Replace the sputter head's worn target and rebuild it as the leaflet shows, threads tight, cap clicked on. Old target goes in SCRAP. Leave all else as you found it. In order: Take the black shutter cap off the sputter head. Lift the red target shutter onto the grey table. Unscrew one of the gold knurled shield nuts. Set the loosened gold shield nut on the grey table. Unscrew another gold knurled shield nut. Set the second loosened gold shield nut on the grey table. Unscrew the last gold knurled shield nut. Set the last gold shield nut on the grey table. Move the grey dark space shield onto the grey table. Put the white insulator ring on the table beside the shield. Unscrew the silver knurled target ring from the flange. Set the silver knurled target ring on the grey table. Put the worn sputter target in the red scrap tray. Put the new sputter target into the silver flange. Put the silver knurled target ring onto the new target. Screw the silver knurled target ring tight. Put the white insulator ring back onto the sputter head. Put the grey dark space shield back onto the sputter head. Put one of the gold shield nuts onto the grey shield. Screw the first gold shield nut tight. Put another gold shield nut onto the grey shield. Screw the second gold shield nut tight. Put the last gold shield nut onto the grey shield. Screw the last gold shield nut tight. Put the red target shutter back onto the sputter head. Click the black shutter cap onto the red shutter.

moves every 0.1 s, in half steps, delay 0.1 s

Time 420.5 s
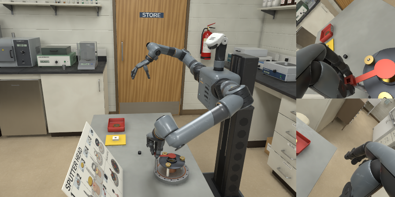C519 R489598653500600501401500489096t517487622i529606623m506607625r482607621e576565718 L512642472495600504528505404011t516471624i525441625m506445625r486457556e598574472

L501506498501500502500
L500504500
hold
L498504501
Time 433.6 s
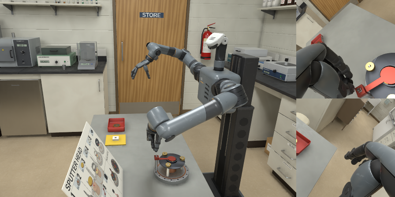C519 R489598653500600501401500489096t517487622i529606623m506607625r482607621e576565718 L512637474500600500509500400009t517469623i524444625m506443624r487458557e592573473

L501512496
hold
L502500501
hold
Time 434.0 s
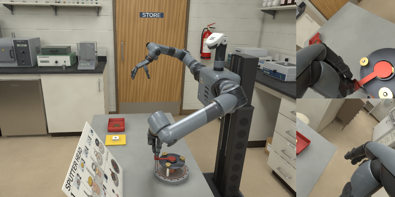C519 R489598653500600501401500489096t517487622i529606623m506607625r482607621e576565718 L513640472500600500509500400009t517469623i524444625m506443624r487458557e592574473

L499502502495500495500
L497502505485500488500
L494504507483500485500
L497504505490500491500
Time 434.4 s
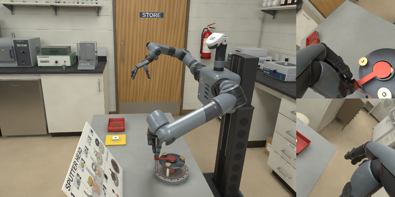C519 R489598653500600501401500489096t517487622i529606623m506607625r482607621e576565718 L513641472505600495509494401009t517469623i524444625m506443624r487458557e591573473

L499504502
L502502499498500499500
L505502497500500500500
L505502495502500501500
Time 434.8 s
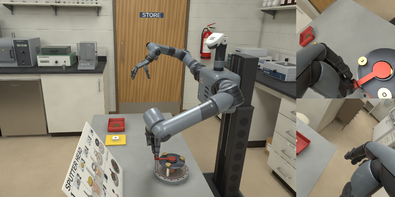C519 R489598653500600501401500489096t517487622i529606623m506607625r482607621e576565718 L513641473509599489508489401009t517469623i524444625m506443624r487458557e589573474

L503502497503500503500
L503502497505500505500
L502502499509500506500
L502502499510500509500
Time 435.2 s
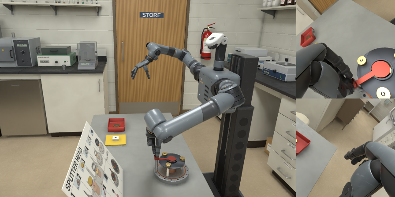C519 R489598653500600501401500489096t517487622i529606623m506607625r482607621e576565718 L513642472507599492509491401009t516469623i524444625m506443624r487458557e590573474

L501502498506500508500
L501500498503500503500
hold
L500500500
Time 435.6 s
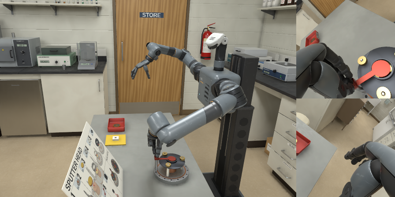C519 R489598653500600501401500489096t517487622i529606623m506607625r482607621e576565718 L513642472502600497509497400009t516469623i524444625m506443624r487458557e591574473

hold
hold
L500504500501500502500t501481494i499511496m500509496r500499500
L500508500t503472489i499516494m500514493
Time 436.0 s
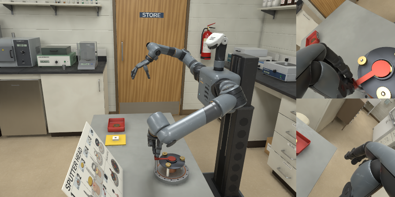C519 R489598653500600501401500489096t517487622i529606623m506607625r482607621e576565718 L513642472502600498509497400009t516469623i524444625m506443624r487458557e591574473

L501508498501500502500t503469487i499517493m500515492
L500510500t504468487i499517493m500516492
L500514500
L501516498
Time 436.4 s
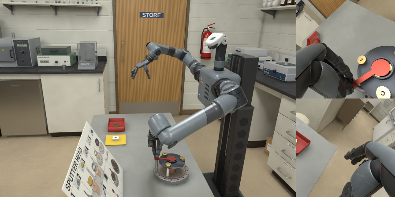C519 R489598653500600501401500489096t517487622i529606623m506607625r482607621e576565718 L513643472500600499509499400008t515468623i524445625m506443624r486457557e592574473

hold
hold
L501506498
L501500498
L501496498
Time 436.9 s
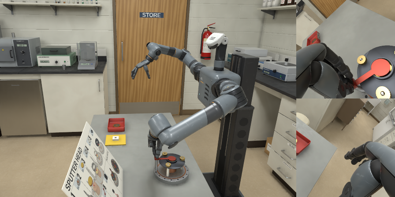C519 R489598654500600501401500489096t517487622i529606623m506607625r482607621e576565718 L513643472500600499509499400008t515468623i524445625m506444624r486457557e592575473

L500494500
L500494500
hold
L500494500t506468486
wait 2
Lt502483495i499509497m500508496
L500496500t499500500i500501500m500501500
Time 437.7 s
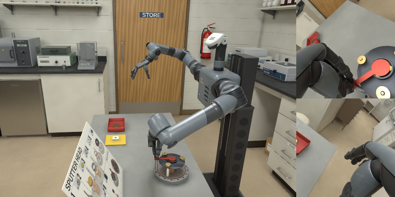C519 R489598653500600501401500489096t517487622i529606623m506607625r482607621e576565718 L513643472501600499509499400008t516468624i524444625m506443625r486457557e592574473

Lt500501500i500499500m500499500
Lt500501500i500499500m500498500
L500494500t500501499i500498499m500498499
L500488500t500502499i500498499m500498499
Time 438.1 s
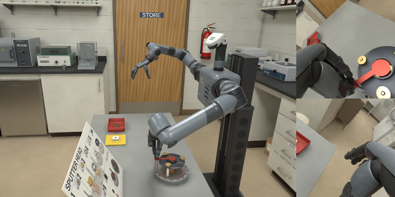C519 R489598653500600501401500489096t517487622i529606623m506607625r482607621e576565718 L513643472501600499509499400013t516470624i524442626m506441625r486457557e592574473

L502474501t501507500i501490499m500492500r500501504
L503458503t501511500i501485499m500487500r500501505
L508442508t501514500i502482500m500483500r500501505
L517434513t500512500i501486500m500486500r500501505
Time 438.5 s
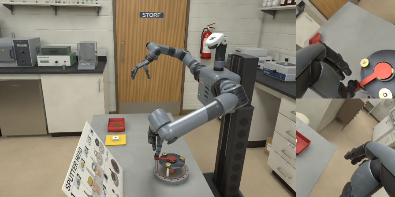C519 R489598653500600501401500489096t517487622i529606623m506607625r482607621e576565718 L513637472500600499509498400027t516476624i525433624m506433625r487458560e593573473

L531430523t500507500m500491500r500501505
L544434530r500501504
L547446531
L544458530
